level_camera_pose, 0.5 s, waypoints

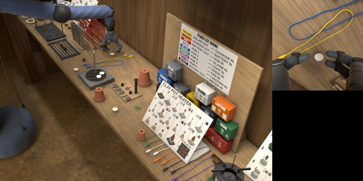R -177 1382 2203, 2 100 6, -98 0 21, 44, tips 0 -34 159, 15 33 160, -15 32 160. Base. Camera 1439, 1 63 78, 100 -1 0
R456846801502600506402500521044t500500500i500500500m500500500 B500500500

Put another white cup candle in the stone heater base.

R455847807502600507402500521044m500501500
